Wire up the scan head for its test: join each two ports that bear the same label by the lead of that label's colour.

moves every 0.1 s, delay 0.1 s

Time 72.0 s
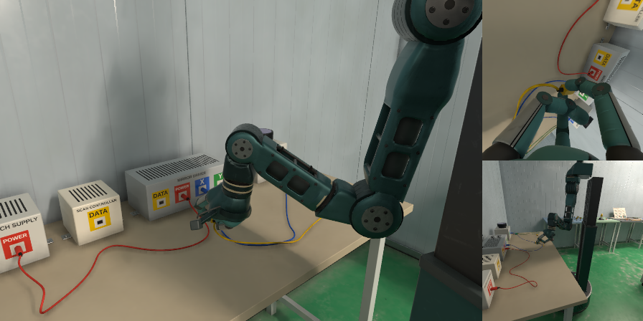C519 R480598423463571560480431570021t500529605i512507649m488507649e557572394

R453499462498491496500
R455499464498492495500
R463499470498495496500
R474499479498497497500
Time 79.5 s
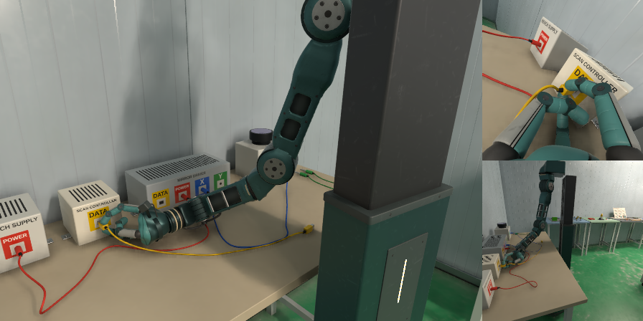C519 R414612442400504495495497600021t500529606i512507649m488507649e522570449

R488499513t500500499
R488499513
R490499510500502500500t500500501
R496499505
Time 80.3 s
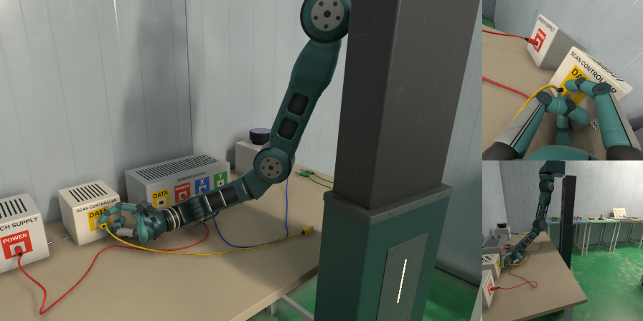C519 R413612444400504496496497600021t500529606i512507649m488507649e521570449

hold
Rt500500498i498499496m500500499
Ri509505498m497502500
Rt500500499i509505498m496503499
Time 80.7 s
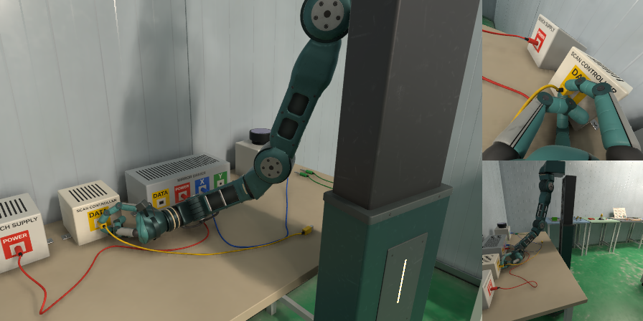C519 R413612444400504496496497600021t500529606i512507649m488507649e521570449

Rt500500501i509505498m496502499
Ri511507500
Rt500500502i506504501m498501500
Ri503502502m500500501
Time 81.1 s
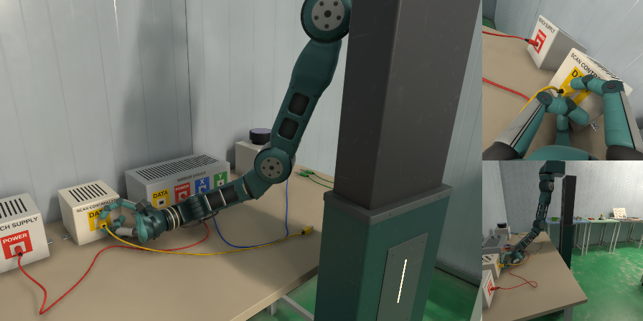C519 R413612443400504496496497600031t500529605i522512646m485509648e521570449

Rm502499502
Rm503498502
Rm504497501
Rm505497500
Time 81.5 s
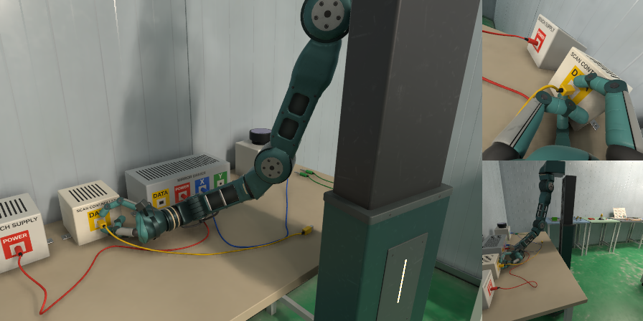C519 R413612444400505497496497600033t500529607i525514648m486508650e521570449

Rm504498498
Rm503498496
R502498500m500500496
R514495500m498501497
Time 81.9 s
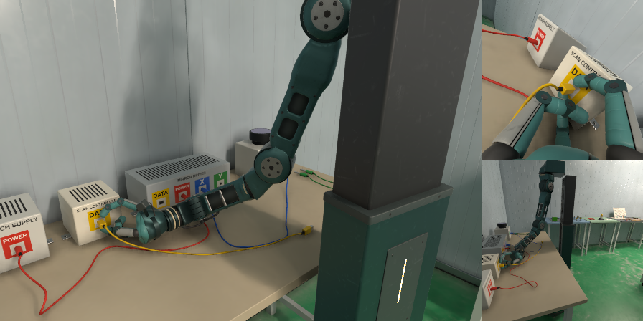C519 R413612444400504497496497600031t500529607i525514648m488507650e521570449

R527490500m498501496
R532481500501502498500m501499496
R531474500503505496500i499499502m501499502
R532472501504507494500i498499503m503498503
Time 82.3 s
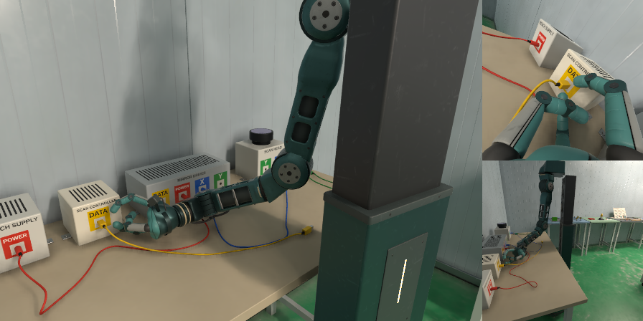C519 R424606444400507499498495600033t500529607i525514648m486508646e541574444

R540477501506510491500i498499504m504498503
R547483501508514488500m502499504
R547489501507515487500m500500503
R544494501506515487500i499499501
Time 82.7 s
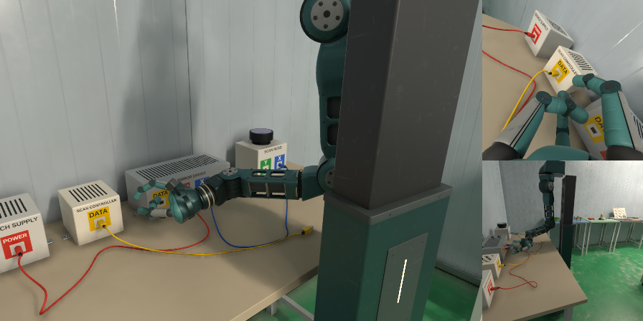C519 R442598445404522517513484598030t500529607i523513652m488507651e566571438

R540497501505515487500
R535498501504514487500
R531499502503513487500
R531500502503513487500
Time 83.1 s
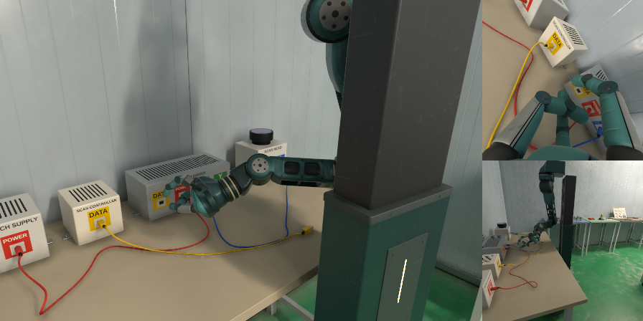C519 R458598446414536535527474593030t500529607i523513653m488507652e578567443

R535500502502514486500
R538499504502516484500
R540498505501519482500
R545498505499521480500
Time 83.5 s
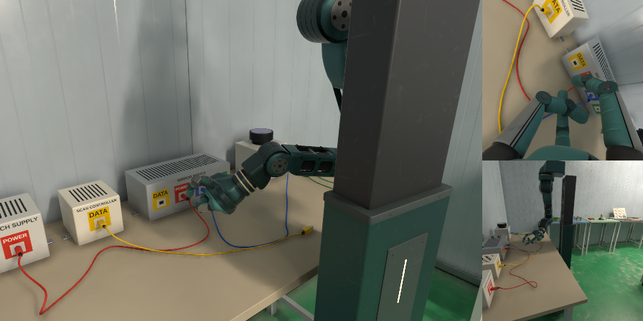C519 R476597447435553555540462584030t500529607i522513653m488507652e578565460

R549499504498523478500
R551499504496523477500
R552500504496523477500
R552501504497523477500
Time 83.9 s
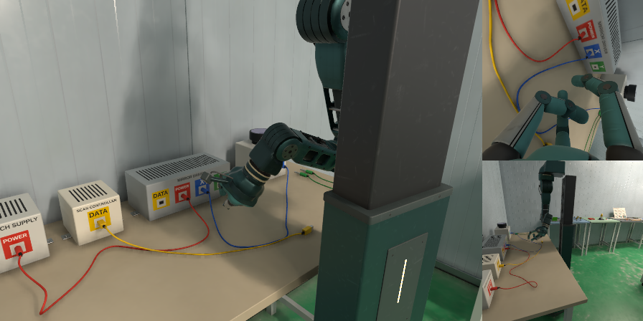C519 R495597450470569566550453572030t500529607i522513653m488507652e572567463

R552502504498523479500
R553504504500522484500
R552507505500520486500
R547511506494517484500
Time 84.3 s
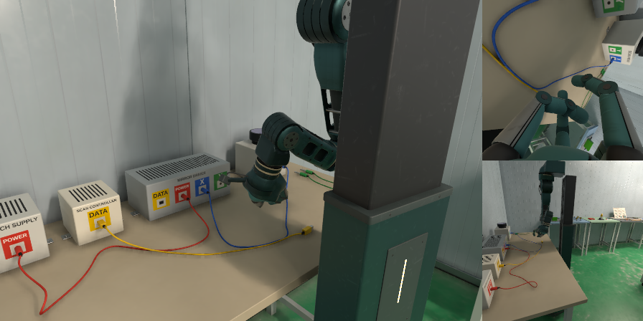C519 R519598452512573567557439556030t500529607i522513653m488507652e570568463

R539514505488514484500
R530516503485510489500
R522517502485507496500
R515516501490504501500
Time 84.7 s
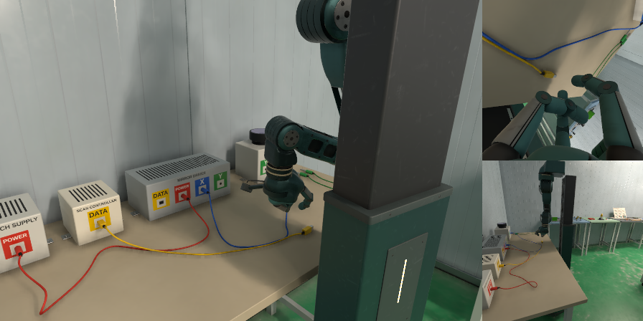C519 R537604454540576551555435553030t500529607i522513653m488507652e583563458

R510514500495502502500
R505508501498501502500
hold
hold
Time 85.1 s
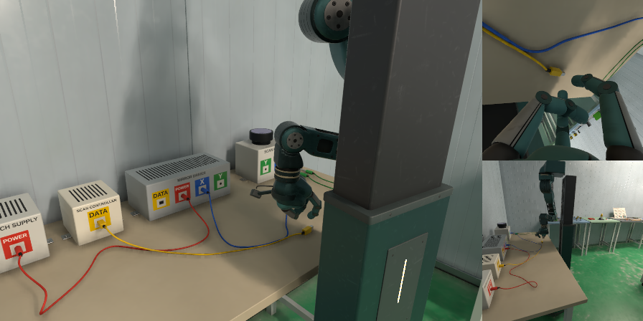C519 R542610454541582541558442557030t500529607i522513653m488507652e594558449

hold
Ri498499500m492505501
R500500500
Rm493504500
hold
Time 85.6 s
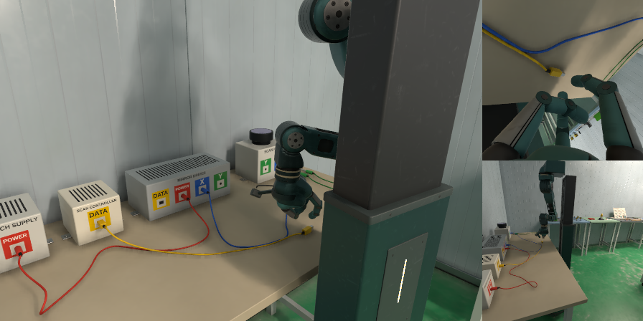C519 R542609454541582541558442557032t500529607i521512653m483510653e594558449

hold
hold
hold
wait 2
R500512499499500500500
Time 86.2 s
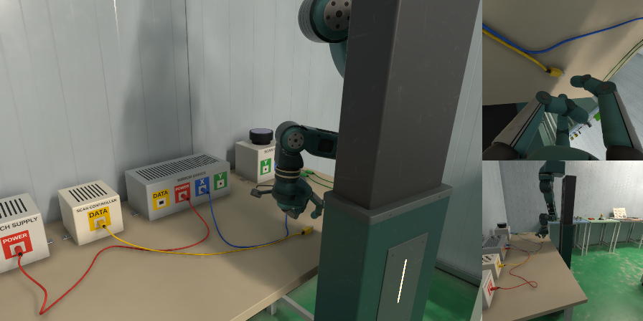C519 R542610454541582541558442557034t500529607i521512653m480512652e594558449

R499523499
R499526499
R499524499
R500517500
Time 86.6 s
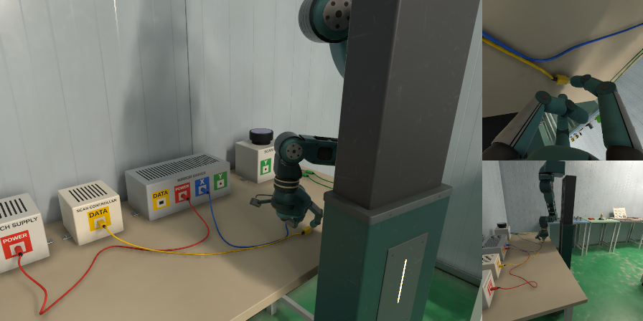C519 R542619454541582540558442557034t500529607i521512653m480512652e594558449

R500509500
R500504500
hold
hold
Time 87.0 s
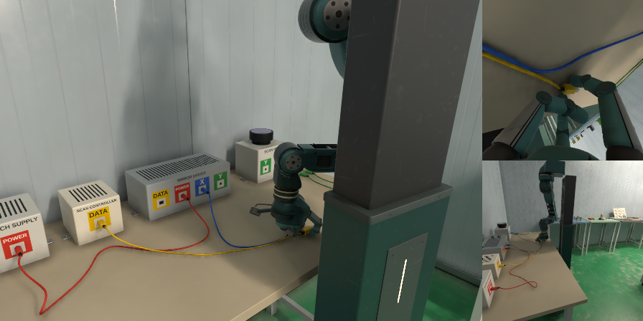C519 R542622454541582540558443558034t500529607i521512653m480512652e594559448

hold
Ri492495500m509495500
Ri481489491m519489490
Ri480488489m520489489
Ri480489488m519489488
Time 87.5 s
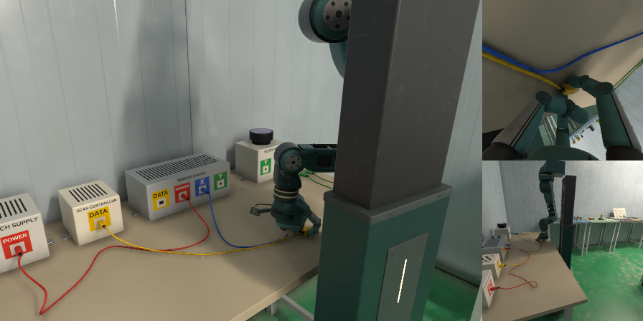C519 R542622454541582540558443558025t500529607i515509652m486508652e594558448

Ri481489487m519489487
Rm519489487
hold
Rt500500499
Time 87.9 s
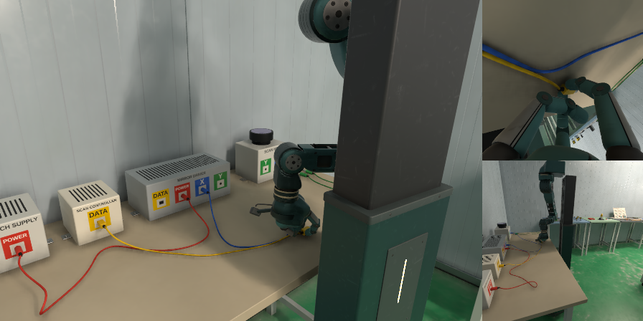C519 R542622454541582540558443558021t500529606i512507650m489506649e594558448

Rt500500498
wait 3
R497486500
R491471501500499500500
R476466502500495500500
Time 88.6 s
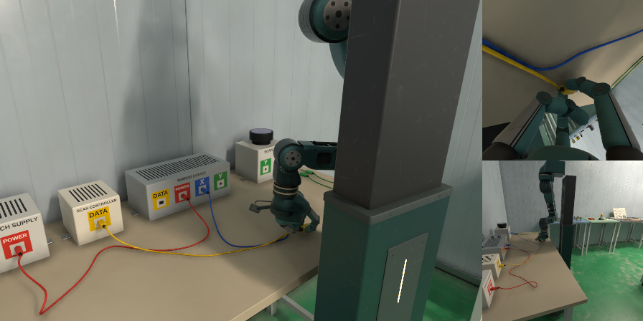C519 R541618454540582540558443558021t500529605i512507650m489506649e594559448

R461469503500490499500
R452478504500481499500
R450487504500474501500
R453493504501471503500
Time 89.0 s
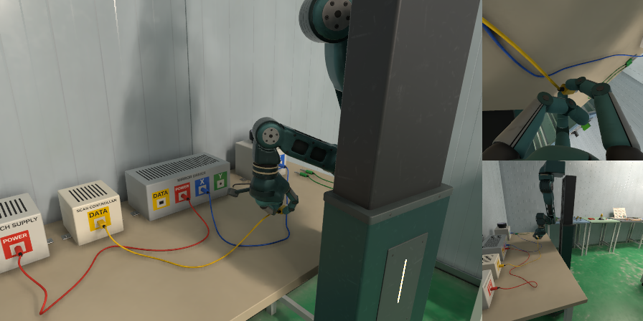C519 R521606455528582550541443572021t500529605i512507650m489506649e575569445

R458496504503470504500
R461497504503469505500
R461498505503469505500
R460499506503469504500
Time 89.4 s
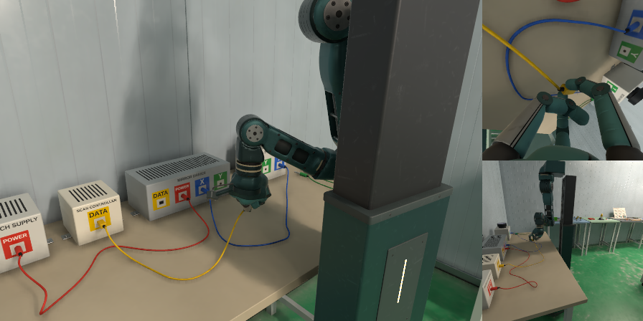C519 R502605457496581559509442581021t500529605i512507650m489506649e567571445

R459498506504469503500
R458498506505470503500
R456499507504470503500
R454499507502471504500
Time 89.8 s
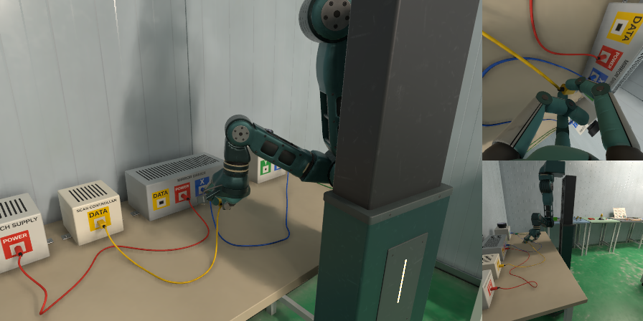C519 R482604460466577555475437573021t500529605i512507650m489506649e559573443

R456499506499474505500
R468499505489482508500
R482499504480489512500
R490499503477493518500
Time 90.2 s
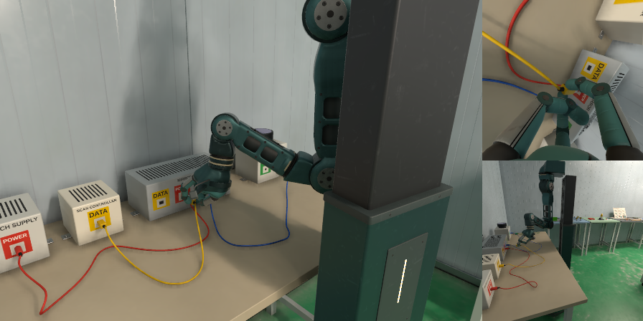C519 R468604461447577535462441571021t500529605i512507650m489506649e552574441

R493500502478496522500
R494501501480499523500
R494501501480500524500
R493502501480500524500
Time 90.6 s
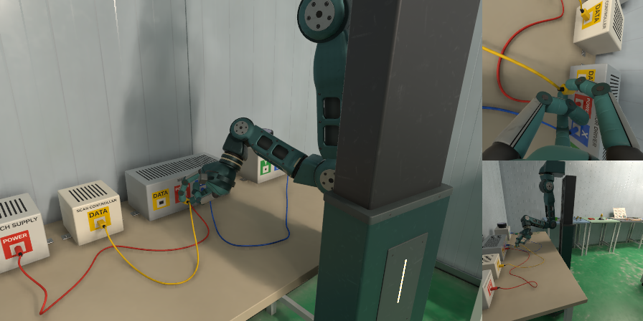C519 R463604461420559505476460588021t500529605i512507650m489506649e556573433

R492502501480500524500
R492502500480500524500
R492502501481501524500
R492502501483501521500
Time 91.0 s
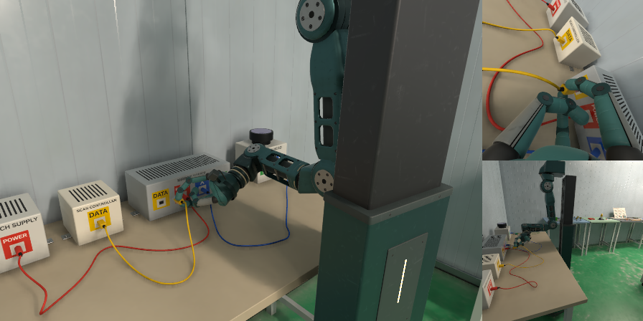C519 R460604461405531493486479597021t500529605i512507650m489506649e554573432

R492502500486500517500
R492502500489500513500
R492501500493500508500
R495501499497500504500
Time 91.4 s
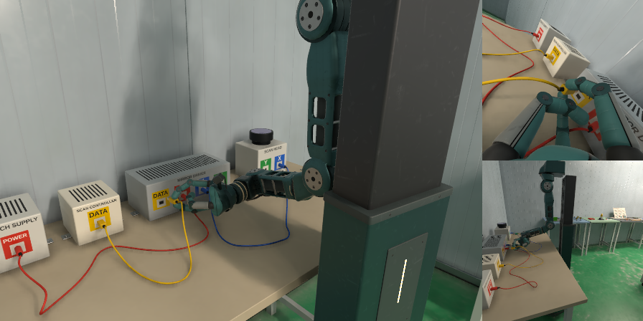C519 R456604462401506490490496599021t500529605i512507650m489506649e550574436

R498500499
hold
hold
hold
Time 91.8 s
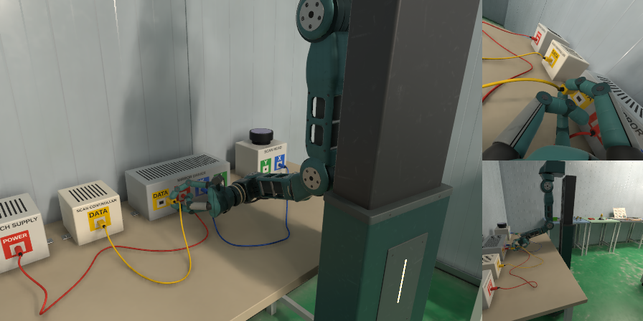C519 R455604461401504490490497599021t500529605i512507650m489506649e549574438

hold
hold
R499507502
R497514505500501501500
R495517508501502501500
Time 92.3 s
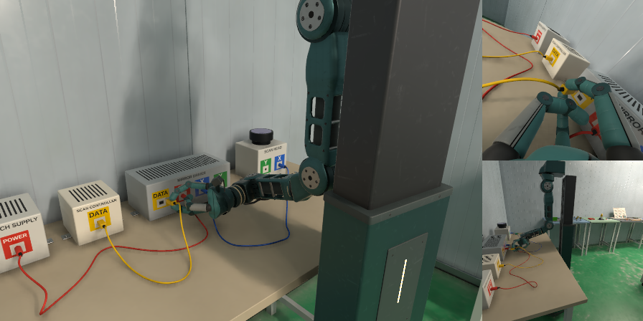C519 R455606462401504490490497599021t500529605i512507650m489506649e548574439

R493516510501502501500
R492513510501502500500
R492508510
R494504508
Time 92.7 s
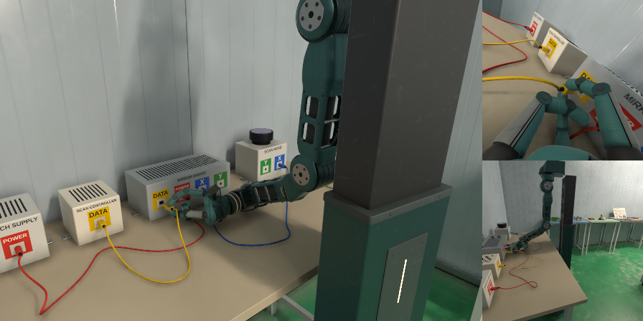C519 R451612467400503494493496600021t500529605i512507650m489506649e543574445

R495501507
R494501507
R494501507
R495501506
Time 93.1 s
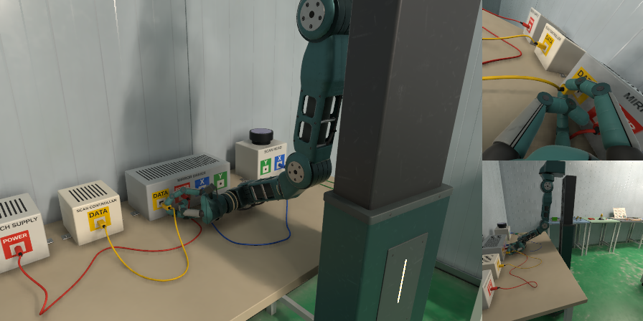C519 R450613469400503494494496600021t500529605i513507650m489506649e541574448

R495501505
R497501503
hold
hold
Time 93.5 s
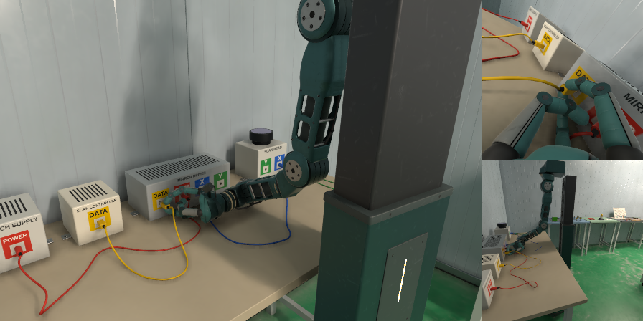C519 R449613470400504494493495600021t500529605i512507650m489506649e540573449

R495500506
R492500510
R489500513
R488500513
R490500512
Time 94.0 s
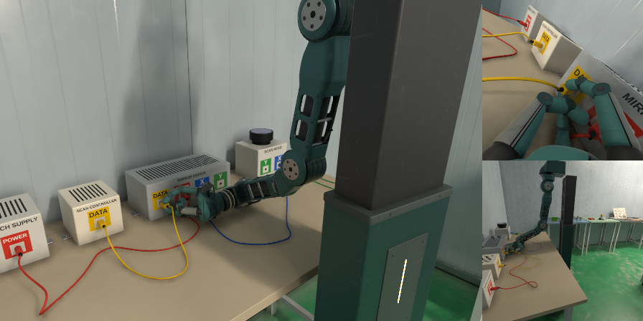C519 R447613472400504493493496600020t500529605i512507649m489506649e538573451

R492500509
R497500504
R500500499
R501500499t500500501
